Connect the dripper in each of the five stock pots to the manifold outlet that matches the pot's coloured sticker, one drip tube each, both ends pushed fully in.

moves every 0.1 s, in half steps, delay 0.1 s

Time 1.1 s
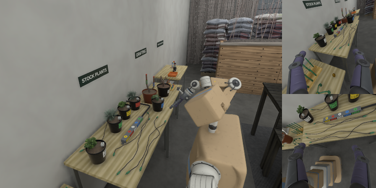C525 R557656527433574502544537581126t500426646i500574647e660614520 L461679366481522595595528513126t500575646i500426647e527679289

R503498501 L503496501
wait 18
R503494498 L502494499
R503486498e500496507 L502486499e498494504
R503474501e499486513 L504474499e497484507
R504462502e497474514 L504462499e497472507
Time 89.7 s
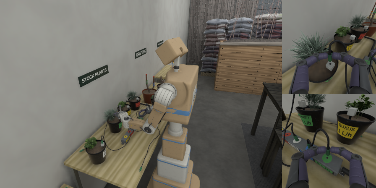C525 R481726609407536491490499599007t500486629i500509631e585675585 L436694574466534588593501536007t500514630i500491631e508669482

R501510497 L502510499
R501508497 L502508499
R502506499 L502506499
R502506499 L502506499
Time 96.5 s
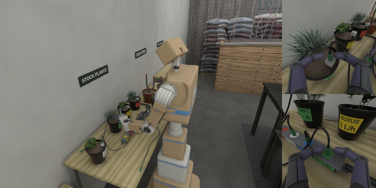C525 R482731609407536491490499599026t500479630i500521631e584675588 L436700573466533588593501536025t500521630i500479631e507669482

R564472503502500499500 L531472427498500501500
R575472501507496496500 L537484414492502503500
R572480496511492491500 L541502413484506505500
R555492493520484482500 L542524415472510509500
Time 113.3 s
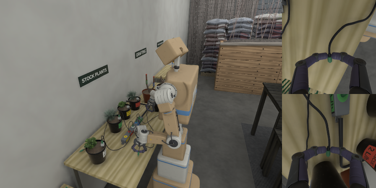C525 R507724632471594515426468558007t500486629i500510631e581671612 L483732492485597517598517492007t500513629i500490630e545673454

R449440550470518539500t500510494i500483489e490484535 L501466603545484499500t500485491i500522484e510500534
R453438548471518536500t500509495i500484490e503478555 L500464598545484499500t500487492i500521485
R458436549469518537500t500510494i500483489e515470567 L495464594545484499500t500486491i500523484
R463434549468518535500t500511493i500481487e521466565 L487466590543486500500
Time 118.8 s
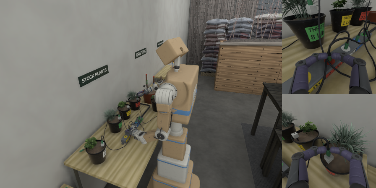C525 R478697670407534489490502599007t500486629i500510631e573655637 L459730556455534583588500548007t500513629i500490631e528674471

L502510496t500485491i500524484
hold
hold
L501504497t500487493i500520487
L501498497t500494497i500509494
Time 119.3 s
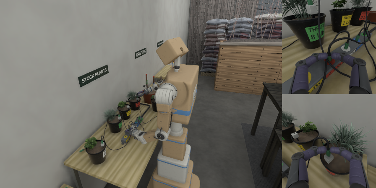C525 R478697670407534489490502599007t500486629i500510631e573655637 L459730556455534583588500548007t500513629i500490631e528674471

L501496497t500501500i500498499
Lt500503501i500494500
Lt500504501i500494500
Li500495501
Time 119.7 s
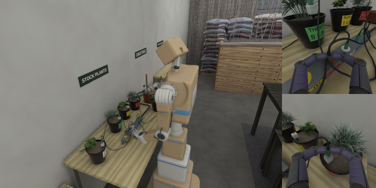C525 R477697671407534489490502599007t500486629i500510631e573655636 L459729556455535582588500548012t500515630i500486630e529675471

L502488499t500501500i500498500
L504478499
L504480499t500499500i500501500
hold
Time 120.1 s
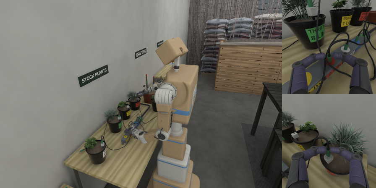C525 R477697671407534489490502599007t500486629i500510631e573655636 L459728556455535582588500548017t500517630i500484630e530675470

hold
hold
L502498496t500495500i500505500
L506498494
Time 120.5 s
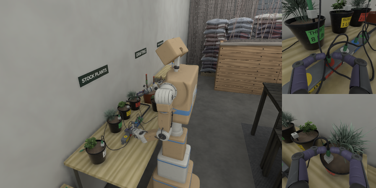C525 R477697671407534489490502599007t500486629i500510631e573655636 L460727556455535582588500548015t500516630i500484631e531674470

Lt500496500i500505500
Lt500496500i500505500
Li500505500
Lt500496500i500505500
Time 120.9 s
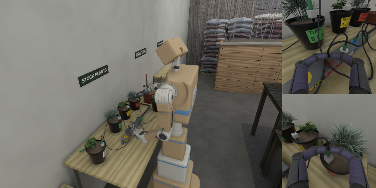C525 R478697671407534489490502599007t500486629i500510631e573655636 L460727556455535582588500548004t500511630i500490631e532675470

L501502497t500500499i500501499
L502508499t500494496i500510494
L500508500t500489492i500519487
L498506501t500484489i500524482
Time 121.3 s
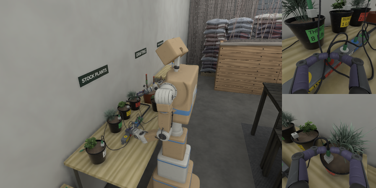C525 R478697671407534489490502599007t500486629i500510631e573655636 L460727556455534583588500548002t500509630i500491631e531674470

L500510500
L502516496
L503520493i500520486
L503522491t500490494i500516490
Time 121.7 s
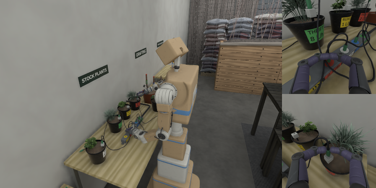C525 R478697671407534489490502599007t500486629i500510631e573655637 L460728557455533583588500548000t500506628i500495628e529674471

Lt500492496i500513493
Lt500493496
Li500512493
Li500513493
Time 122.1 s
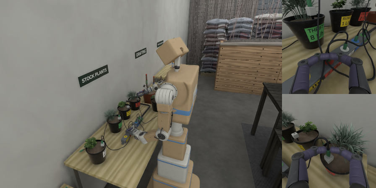C525 R478697670407534489490502599007t500486629i500510631e573655637 L460729556455534583588500548000t500506628i500495628e529674471

L502514496t500492496
R502504499 L502516496i500514492
R503510498 Lt500491495
R503514498t500507497i500487492 L501508497i500515491
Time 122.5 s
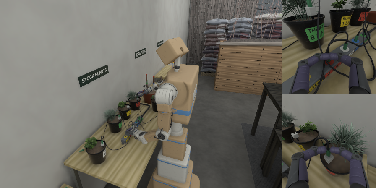C525 R478697671406534489490502599007t500486629i500510631e572655637 L460729556455534583588500548000t500506628i500495628e529674471

R502516499t500509495i500485490 L501498497t500490494i500516490
R501512497t500510495i500483489 L500496500
Rt500512494i500481487 L500496500t500489493i500517488
Rt500513492i500479485
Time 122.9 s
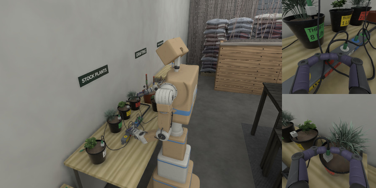C525 R478699671406533490490502599007t500486629i500510630e572654638 L460729556455535582588500548000t500506628i500496628e530674471

Rt500514491i500477483 Lt500490494i500516490
Lt500493497i500511494
Rt500514492 Lt500493496i500512493
R503510493 Lt500492495i500513492
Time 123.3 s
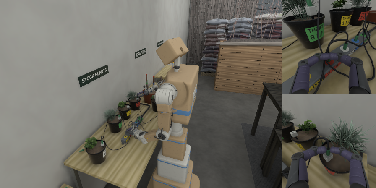C525 R478699671406533490490502599007t500486629i500510630e572654638 L460729556455535582588500548000t500506629i500495629e530674471

R503514493 Lt500494496i500510494
R503518493 Lt500493496i500511494
R500518493 Li500512493
Lt500494497i500510495
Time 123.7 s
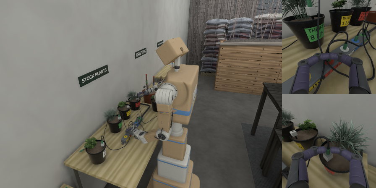C525 R478700671406533490490502599007t500486629i500510630e571653638 L460728556455535582588500548000t500507629i500495629e530674471

R503516493 Lt500493496i500511494
Li500512493
Lt500492495
Lt500491495i500513492
Lt500491494i500514491
Lt500492495i500512492
L498500501t500494497i500509495
Lt500497499i500505498
Lt500498499i500504499
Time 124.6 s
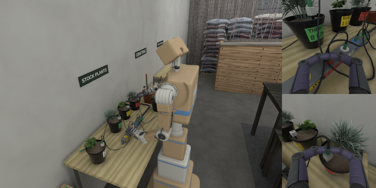C525 R478700671406533490490502599007t500486629i500510630e570653639 L460728556455535582588500548000t500507630i500496629e530674471

hold
Lt500496498i500505498
Li500505497
R506520494 Lt500495497i500506497
R507522493 Li500507497
R506516494 Lt500494496i500508496
hold
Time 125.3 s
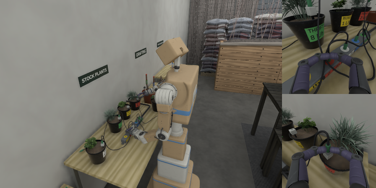C525 R479702671407534490490502599007t500486630i500509630e570652639 L460729556455535582588500548000t500507630i500496629e530675471

Rt500515489i500478484 Lt500493496i500509495
Li500510495
Rt500515490i500480486 Lt500492495i500510494
Rt500508495i500489494 Li500511494
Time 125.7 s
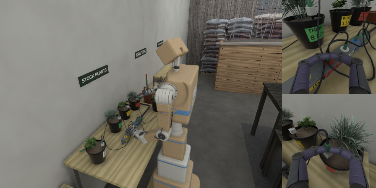C525 R478703671407534490490502599006t500486631i500509630e570653639 L460729556455535582588500548000t500507629i500496629e530674471

R502496496t500499500i500499500 Lt500491495i500512493
R502494499t500497500i500502500 Lt500493496i500510495
Rt500495500i500505500 Lt500496498i500506498
Rt500497500i500507500 Lt500497499i500503499
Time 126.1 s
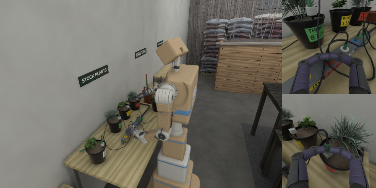C525 R479703671407534489489502599009t500484631i500509630e570652639 L460729556455535582588500548000t500507629i500496629e530674471

Rt500500499
R500482493 Li500504498
R498460489 Lt500496498i500505498
R500458488t500501500i500501501 Li500506498
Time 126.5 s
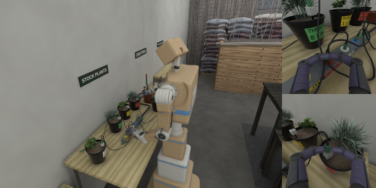C525 R478699671407534489490502599016t500483630i500515630e572655637 L460729556455535582588500548000t500507630i500495629e530674471

Lt500495497i500507497
Lt500494497
R501496497 Li500508496
Lt500493496
Rt500501500i500498500 Li500510495
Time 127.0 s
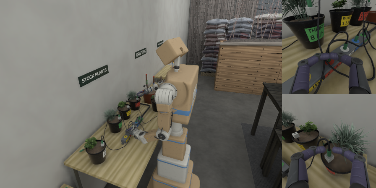C525 R478696670407534489490502599016t500483630i500516631e574656636 L460729556455535582588500548000t500507629i500496629e530674471

R501498497t500505500i500495500
R499498498i500495500 Lt500492495i500511494
R499498498t500504500i500495500 Li500512493
Rt500504500i500495500 Lt500491495
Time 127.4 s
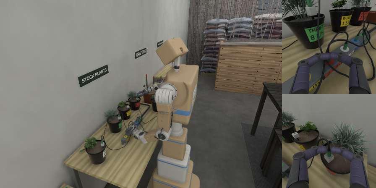C525 R478697670407534489489502599006t500488630i500511631e573656636 L460729556455535582588500548000t500507629i500496629e530674471

Ri500495500 Lt500493496i500510495
Rt500504500i500495500 Lt500496498i500506498
R501500497t500499499i500499499 Lt500497499i500504499
R501506497t500506495i500489493
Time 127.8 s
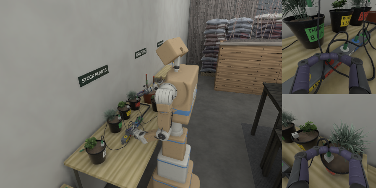C525 R478697670407534489490502599001t500490631i500508632e573656636 L460729556455535582588500548000t500507630i500495629e530674471

R501508497t500512491i500481486
Rt500516489i500476481 Lt500496498i500505498
R502506496 Li500506497
R502508496 Lt500495497i500507497
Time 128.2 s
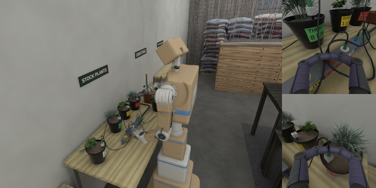C525 R478698670406533490490502599002t500490630i500509632e572655637 L460729556455535582588500548000t500507630i500496629e530674471

R502510496
Lt500494496i500508496
Li500509495
Lt500493496
Li500510494
R502504496 Li500509495
R501498497 Lt500496498i500506498
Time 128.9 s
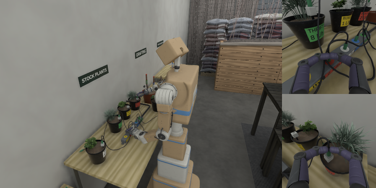C525 R478698670406533490490502599002t500490630i500509632e572655637 L460729556455535582588500548000t500507629i500496629e530674471

R501496497 Lt500497499i500504499
hold
R501494497 L500498500
R501492497 L500496500t500496498i500505498
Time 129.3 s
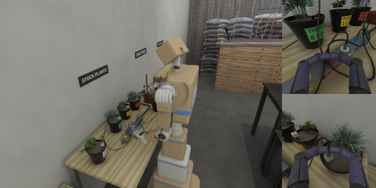C525 R478698670407534489490502599002t500490630i500509632e572655637 L460729556455535582588500548000t500507630i500496629e530674471

hold
Lt500495497i500506497
Li500507497
L500496500t500494496i500508496
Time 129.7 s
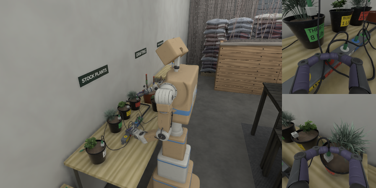C525 R478697670407534489490502599002t500490630i500509632e573655637 L460728556455535582588500548000t500507630i500496629e530674471

Rt500515490i500476482
Rt500507496i500487493 Lt500496497i500506497
R501498497t500499500i500499500 L500500500t500504500i500496500
R506496498t500497500i500503500 L502498496t500512500i500487501
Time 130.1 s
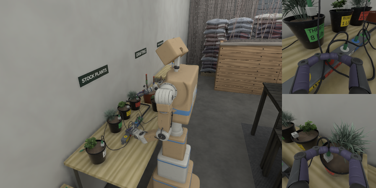C525 R478697670407534489490502599002t500490630i500508632e573655637 L460728556455535582588500548000t500508629i500495629e530674471

R516492499t500495500i500505500 L507494488t500513502i500484502
R539482501t500489500i500513500 L517486467t500510501i500485502
R569472503t500491500i500511499e548516490 L530476444t500504500i500493501
R574454499503496501500e550508496 L534466425503502501500
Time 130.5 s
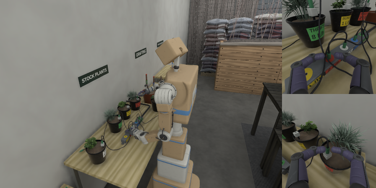C525 R486695672407534490490502599021t500480631i500518632e580658635 L463726550455535582588500548025t500521630i500479631e536675466

R553438494507488500500i500503499e543490515 L529462416503506501500
R530432473510476501500e538472532 L515458411501512502500
R514440448511464498500e532460541 L503454410501516502500
R516456422509456496500e529454543 L495446410502518503500
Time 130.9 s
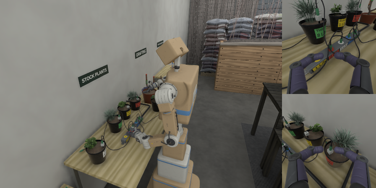C525 R493684668408535481479497598026t500478630i500521631e587656637 L467719535460535585590500543026t500521630i500479631e541674455

R528472405507450496500e530454538 L494440408503518501500
R539486400502450496500e529456533 L498436413500518500500
R547492397501450494500e526454533 L499430415500518500500
R550494402499454496500e523452531 L499428419500516500500
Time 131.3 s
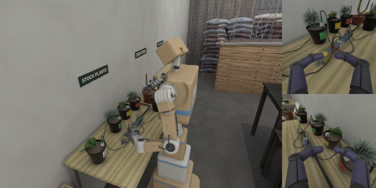C525 R500679646423540450444494582026t500478630i500521631e595645646 L467705515472535589595501530026t500521630i500479631e536670433

R551492407499456496500e519452528 L499424422497516499500
R552494411499456496500e513450527 L501422425496516498500
R557494412498456494500e504462521 L500420428496516498500
R558492417497460495500e501470516 L500424435494516499500e461450430
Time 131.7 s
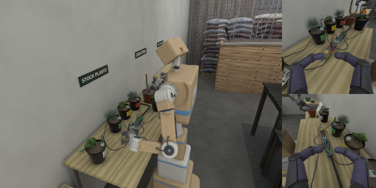C525 R512678627444542429421497561026t500478630i500521631e599636651 L467689499482538591598500519026t500521630i500479631e530662418

R559490418498460497500e499474513 L501424440493516497500e459434424
R548492435498468497500e497482509 L502440456496512498500e469444442
R531494460499480498500e494490506 L501462473497506499500
R517496482497490499500e495494503 L500480488
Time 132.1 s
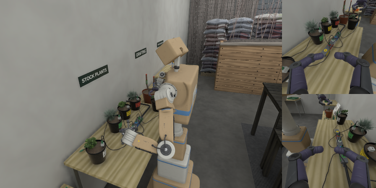C525 R522677613462543418409500543026t500478630i500521631e599632653 L467678489490542590599500511026t500521630i500479631e524651406

R507496493498496501500 L501492497500502500500
L502498499
hold
hold
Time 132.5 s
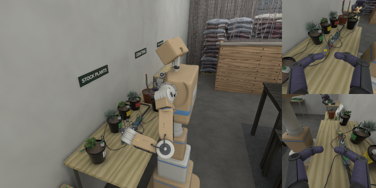C525 R522677613463542417409500541026t500478630i500521631e599631653 L467677489491543590599500510026t500521630i500479631e523651405

hold
hold
R503498501 L503496498
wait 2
R502498499
B500500503
